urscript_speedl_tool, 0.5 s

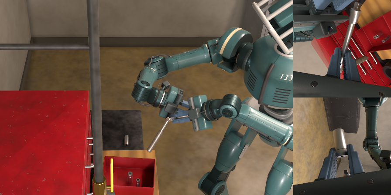R 219 1159 1289, 94 30 -19, 33 -93 17, 21. L 142 1119 1217, -76 57 32, 22 68 -70, 7. Camera 1426, 2 65 76, 100 -4 0

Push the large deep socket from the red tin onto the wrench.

speedl(in_tool([-0.029, -0.001, -0.013, 0.00, 0.00, 0.00]), a=5) # right
rq_move(255) # right
speedl(in_tool([0.000, 0.000, 0.000, 0.00, 0.00, 0.00]), a=5) # left
rq_move(255) # left
